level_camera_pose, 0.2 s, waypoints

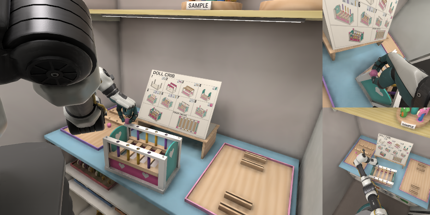R -140 421 821, 0 100 0, 100 0 -3, 17, tips 12 29 123, 23 62 125, 6 61 124, -10 43 56, -22 42 51. Base. Camera 601, 1 40 92, 100 -3 0
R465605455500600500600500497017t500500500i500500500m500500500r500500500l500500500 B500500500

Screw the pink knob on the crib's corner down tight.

R465606455500600500600500503021t500497500i500503500m500504500l501499500
